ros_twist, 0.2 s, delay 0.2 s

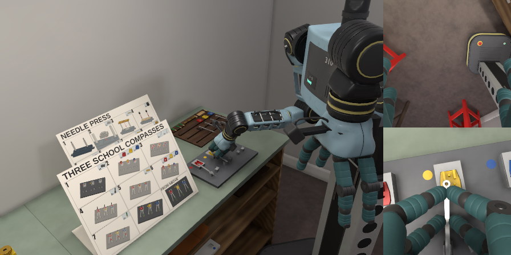R 369 -263 52, 24 -44 -86, -87 -48 0, 0, tips 19 -7 130, 19 6 130, -19 9 132, -19 -9 131. L 352 449 468, 0 0 -100, 0 -100 0, 112, tips 19 66 131, 19 -66 131, -19 -66 131, -19 66 131. Base. Camera 622 794 814, -12 -85 -51, -98 17 -5

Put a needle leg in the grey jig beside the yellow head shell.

right_twist: {linear: {x: 0.000, y: 0.000, z: -0.003}, angular: {x: 0.00, y: 0.00, z: 0.00}}
right_gripper: {position: 0.000}
right_thumb: {thumb_x: 0.000, thumb_y: -0.021, thumb_z: 0.001}
right_index: {index_x: 0.000, index_y: 0.022, index_z: 0.003}
right_middle: {middle_x: 0.000, middle_y: 0.024, middle_z: 0.003}
right_ring: {ring_x: 0.000, ring_y: -0.023, ring_z: 0.003}
left_twist: {linear: {x: 0.000, y: 0.000, z: 0.000}, angular: {x: 0.00, y: 0.00, z: 0.00}}
left_gripper: {position: 0.112}
left_thumb: {thumb_x: 0.000, thumb_y: 0.000, thumb_z: 0.000}
left_index: {index_x: 0.000, index_y: 0.000, index_z: 0.000}
left_middle: {middle_x: 0.000, middle_y: 0.000, middle_z: 0.000}
left_ring: {ring_x: 0.000, ring_y: 0.000, ring_z: 0.000}
cmd_vel: {linear: {x: 0.000, y: 0.000}, angular: {z: 0.00}}
